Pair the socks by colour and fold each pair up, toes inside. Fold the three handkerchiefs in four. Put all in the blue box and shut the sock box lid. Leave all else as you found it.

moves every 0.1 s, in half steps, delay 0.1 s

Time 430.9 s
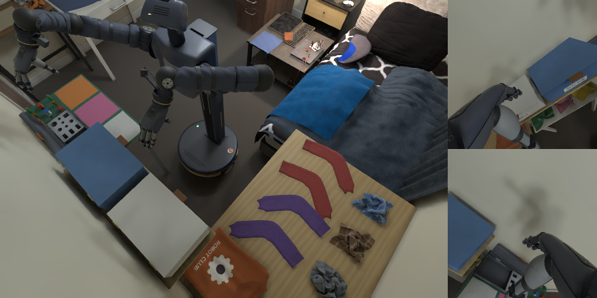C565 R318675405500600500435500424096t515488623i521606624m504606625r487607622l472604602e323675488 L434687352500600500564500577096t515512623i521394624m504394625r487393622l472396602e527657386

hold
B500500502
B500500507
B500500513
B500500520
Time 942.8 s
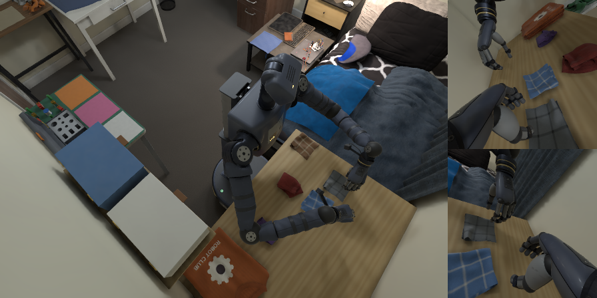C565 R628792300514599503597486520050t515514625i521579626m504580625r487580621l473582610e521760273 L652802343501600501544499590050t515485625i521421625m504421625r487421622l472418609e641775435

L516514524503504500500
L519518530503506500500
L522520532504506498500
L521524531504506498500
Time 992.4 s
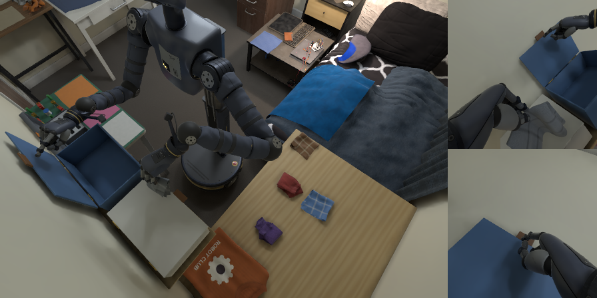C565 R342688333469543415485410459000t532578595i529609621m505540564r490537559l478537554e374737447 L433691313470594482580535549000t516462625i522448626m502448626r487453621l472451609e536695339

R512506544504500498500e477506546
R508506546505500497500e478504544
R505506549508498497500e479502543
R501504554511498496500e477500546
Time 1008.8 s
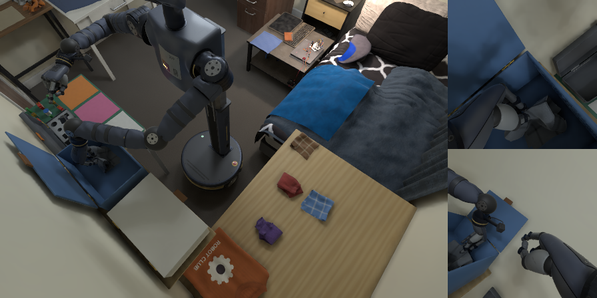C565 R319700404484579441480438424000t532578595i529609621m505540564r490537559l478537554e348702525 L344744354519596520565472571000t516462625i522448626m502448626r487453621l472451609e431696350

L498522496499500502500e501500498
L498520496497500503500e503500497
L498520496497498503500
L497516497497498503500
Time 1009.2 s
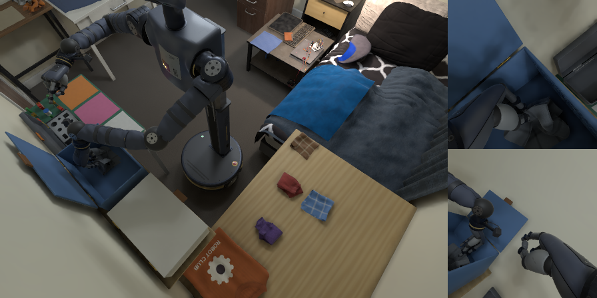C565 R319700404484579440479438424000t532578595i529609621m505540564r490537559l478537554e348702525 L343749352517597519566475571000t516462625i522448626m502448626r487453621l472451609e432696350

L498516499
L500514500499500502500
L500514500
L500510500499500502500
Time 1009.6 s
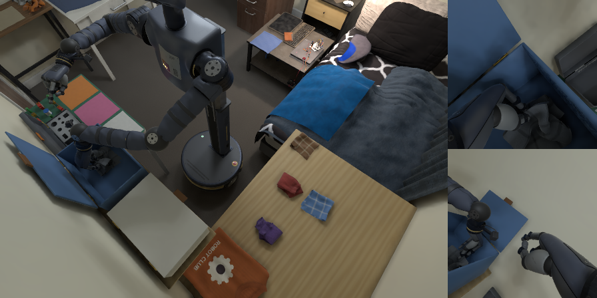C565 R319700404484579440480438424000t532578595i529609621m505540564r490537559l478537554e348702525 L342752352516597517565477572000t516462625i522448626m502448626r487453621l472451609e432697350

L500506500
hold
hold
hold
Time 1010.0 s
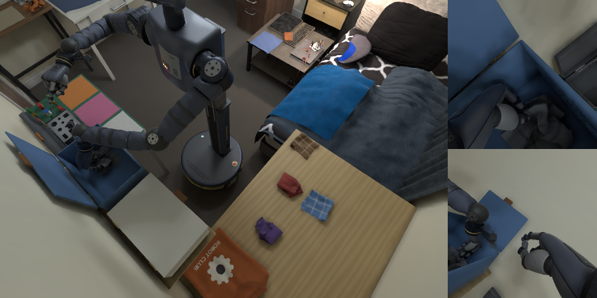C565 R319700404484579440480438424000t532578595i529609621m505540564r490537559l478537554e348702525 L342754352515597517565478572000t516462625i522448626m502448626r487453621l472451609e432698350

hold
L502492501
L503486503
L503482503
L503480503
L505476504
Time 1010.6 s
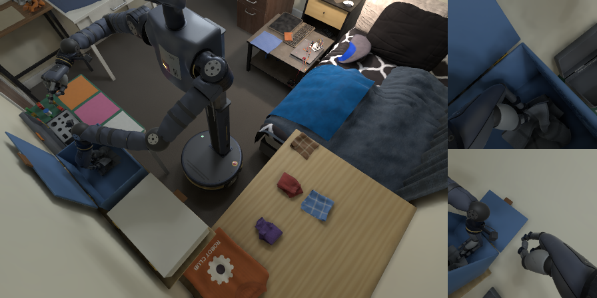C565 R319700404484579440480438424000t532578595i529609621m505540564r490537559l478537554e348702525 L343752352515597517565478572000t516462625i522448626m502448626r487453621l472451609e432697350

L505476504
L505474504
L506472505
L508470507499502502500
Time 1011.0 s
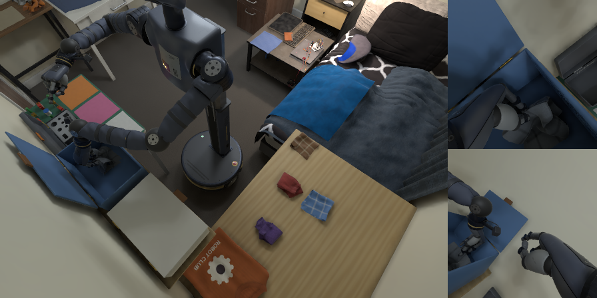C565 R319700404484579440480438424000t532578595i529609621m505540564r490537559l478537554e348702525 L344745353515597517565478572000t516462625i522448626m502448626r487453621l472451609e433695348

L508468509
L509464511497502503500
L512464510496502502500e507482485
L512464508497504500500
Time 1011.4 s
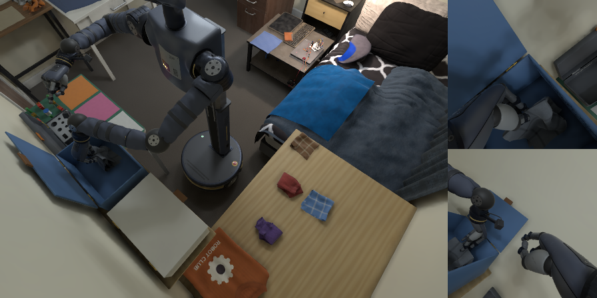C565 R319700404484579440480438424000t532578595i529609621m505540564r490537559l478537554e348702525 L345738355513598515567480572000t516462625i522448626m502448626r487453621l472451609e434692345

L512464508499504502500
L509466505497504503500
L507468501497506503500
L508470497499516502500
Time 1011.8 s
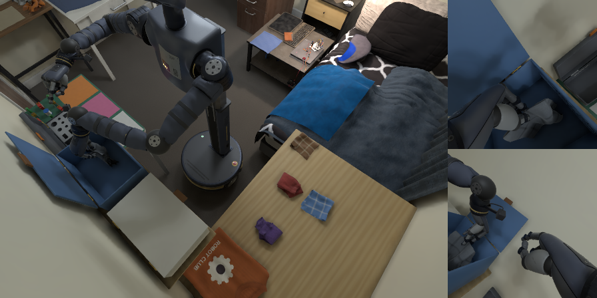C565 R319700404484579440480438424000t532578595i529609621m505540564r490537559l478537554e348702525 L347731356512599512569483570000t516462625i522448626m502448626r487453621l472451609e436689342

L511474494499524502500
L513474488499528502500
L517474483499530502500
L521478481500530503500
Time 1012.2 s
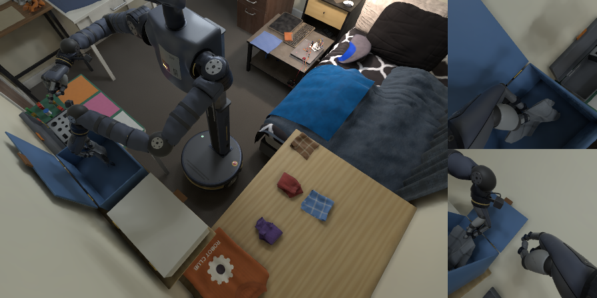C565 R319700404484579440480438424000t532578595i529609621m505540564r490537559l478537554e348702525 L349725355513599509579485559000t516462625i522448626m502448626r487453621l472451609e439688339

L523482480499530502500
L523486480499530502500
L521492481500530500500
L520498483500530500500e530494481
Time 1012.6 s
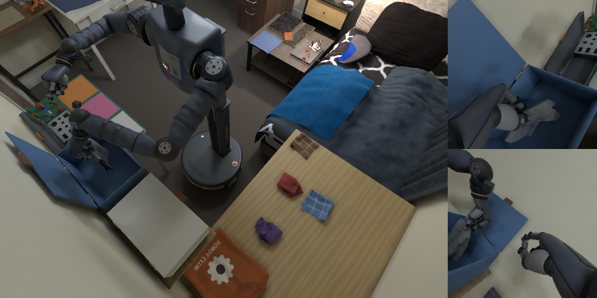C565 R319700404484579440480438424000t532578595i529609621m505540564r490537559l478537554e348702525 L354721350513599505591486539000t516462625i522448626m502448626r487453621l472451609e446687334

L518500482502530501500
L520500480500530500500
L521500481500530500500
L521498481500530500500
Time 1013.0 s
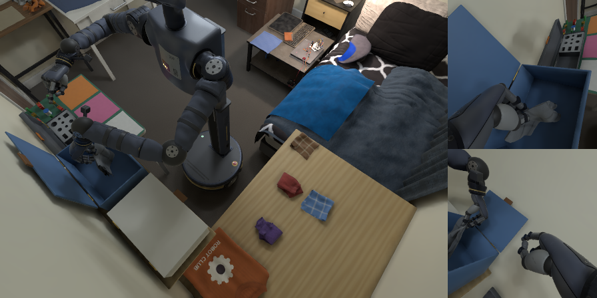C565 R319700404484579440480438424000t532578595i529609621m505540564r490537559l478537554e348702525 L358721346514599502598486517000t515462625i522448626m502448626r487453621l472451609e452686330

L521500481500530500500
L521500481500530500500
L521500481500528500500
L521500481500528500500
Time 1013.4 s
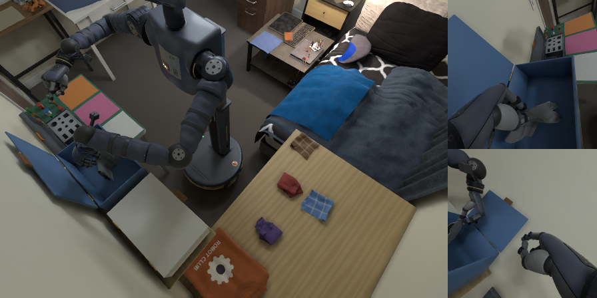C565 R319700404484579440480438424000t532578595i529609621m505540564r490537559l478537554e348702525 L364721342513599498599486491000t515462625i522448626m502448626r487453621l472451609e458687328

L523500480500526500500
L524500481501526498500
L524500481501526498500
L523500480500524500500
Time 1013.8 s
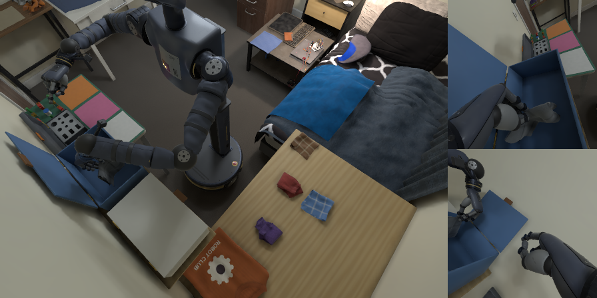C565 R319700404484579440480438424000t532578595i529609621m505540564r490537559l478537554e348702525 L368721338513599496595486474000t515462625i522448626m502448626r487453621l472451609e461687327

L521502481498524499500
L523504483498524496500
L523504483498522496500
L521504481498520496500
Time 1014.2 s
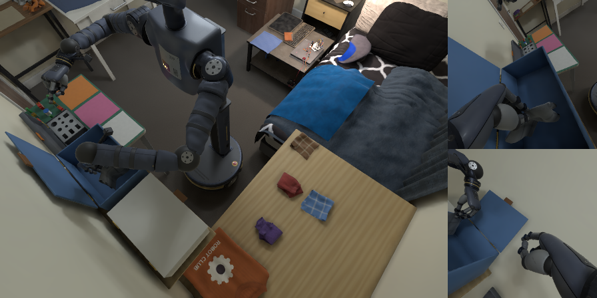C565 R319700404484579440480438424000t532578595i529609621m505540564r490537559l478537554e348702525 L374722333514599492588484455000t515462625i522448626m502448626r487453621l472451609e464687326

L521506481498518496500
L523508483497516497500
L520508486497516497500
L517506486500516497500
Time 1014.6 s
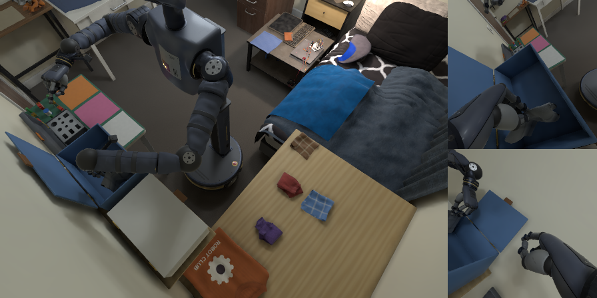C565 R319700404484579440480438424000t532578595i529609621m505540564r490537559l478537554e348702525 L378723329514598489581482445000t516461625i522448626m502449625r487453621l472451609e465687325

L517506486500514497500m503509496
L516506487498512499500
L512504489498510499500
L508502494498506499500
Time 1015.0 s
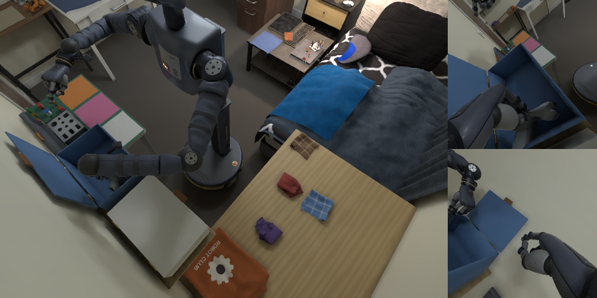C565 R319700404484579440480438424000t532578595i529609621m505540564r490537559l478537554e348702525 L381724326515598487574480436000t515460625i522448626m504450625r487453621l472451609e467688325

hold
hold
hold
hold
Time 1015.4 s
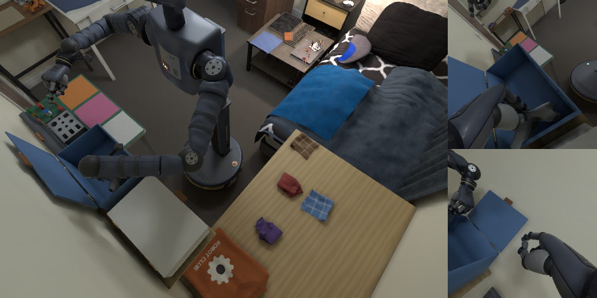C565 R319700404484579440480438424000t532578595i529609621m505540564r490537559l478537554e348702525 L382725326515598486573479434000t515460625i522448626m505450625r487453621l472451609e467688325

hold
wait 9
L503504497498500499500
L505508494497500495500
L505510491495500493500
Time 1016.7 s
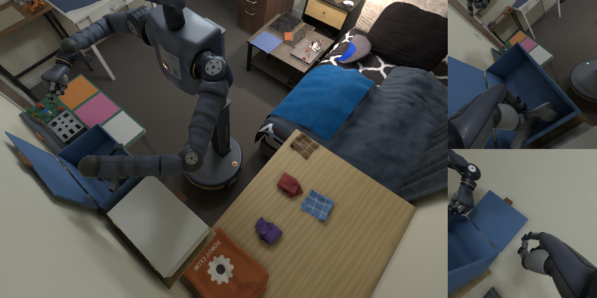C565 R319700404484579440480438424000t532578595i529609621m505540564r490537559l478537554e348702525 L383726325517597484572477435000t515460625i522448626m505450625r487453621l472451609e467687325

L504512493492500493500
L502514494492500493500e496490499
L503514497494500492500
L501512498492500491500
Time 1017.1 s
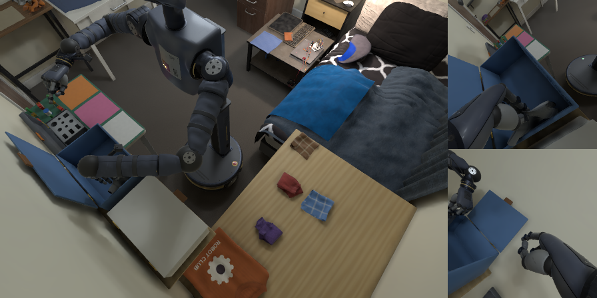C565 R319700404484579441480438424000t532578595i529609621m505540564r490537559l478537554e348702525 L384728323522595480571470436000t515460625i522448626m505450625r487453621l472451609e465686325

L499514502491500492500
L493514505492500493500
L489514509495500493500
L487514512495500493500
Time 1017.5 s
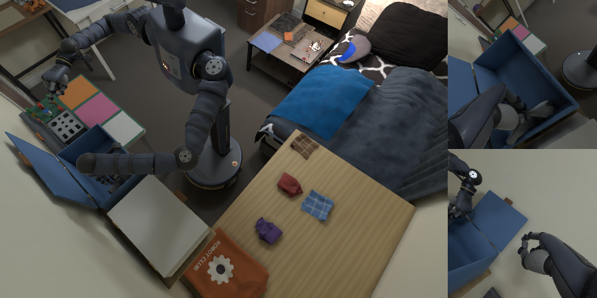C565 R319700404484579441480438424000t532578595i529609621m505540564r490537559l478537554e348702525 L383731324527593475569463438000t515460625i522448626m505450625r487453621l472451609e463686326

L483514514492500493500
L483512514494500495500
L484512515495500496500
L484510515495500496500
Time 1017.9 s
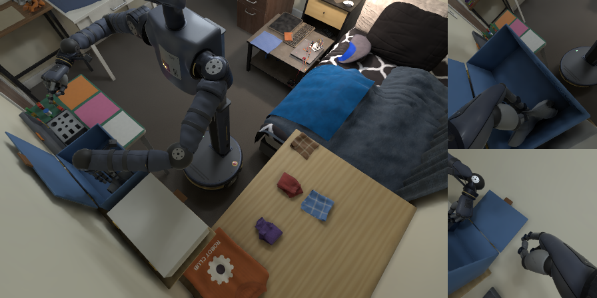C565 R319700404484579441479438424000t532578595i529609621m505540564r490537559l478537554e348702525 L379734327531590471567457440000t515460625i522448626m505450625r487453621l472451609e456686328

L482508518
L480508517497500497500
L481510516497500497500
L481510516497500497500
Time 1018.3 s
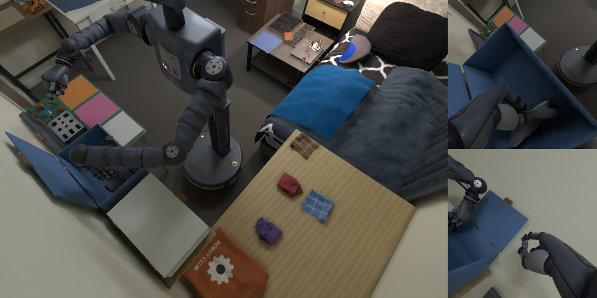C565 R319700404484579441480438424000t532578595i529609621m505540564r490537559l478537554e348702525 L376736330533589469566454440000t515460625i522448626m505450625r487453621l472451609e452686330

L481512516
L484512515
L485514514
L484516513
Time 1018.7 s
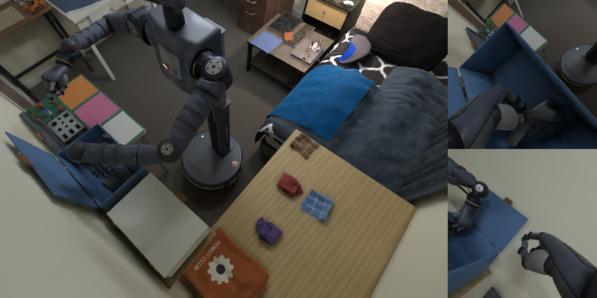C565 R319700404484579440479438424000t532578595i529609621m505540564r490537559l478537554e348702525 L372739333534588468566453441000t515460625i522448626m505450625r487453621l472451609e448687333

L484516513
L487516512
L487518512
L488518511
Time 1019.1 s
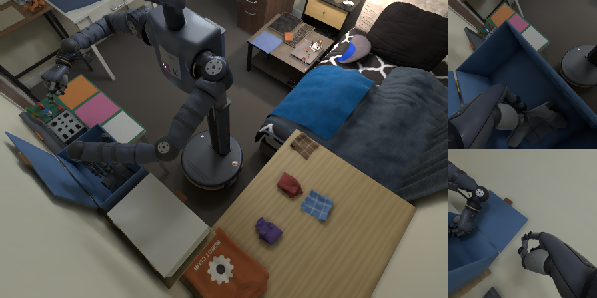C565 R319700404484579441480438424000t532578595i529609621m505540564r490537559l478537554e348702525 L368742336534588468566453441000t515460625i522448626m505450625r487453621l472451609e444689336

L489518509
L489518509
L491520508
L491518508
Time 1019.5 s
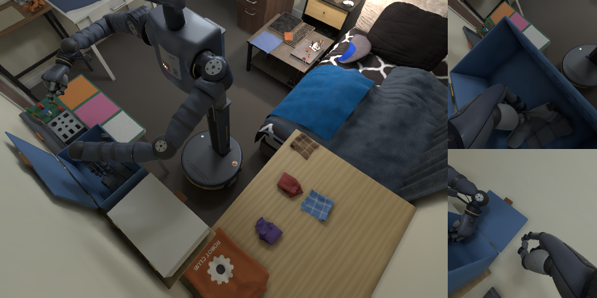C565 R319700404484579441480438424000t532578595i529609621m505540564r490537559l478537554e348702525 L366747338534588468566453441000t515460625i522448626m505450625r487453621l472451609e442691338

L491518508
L493516508
L495516506
L496516505
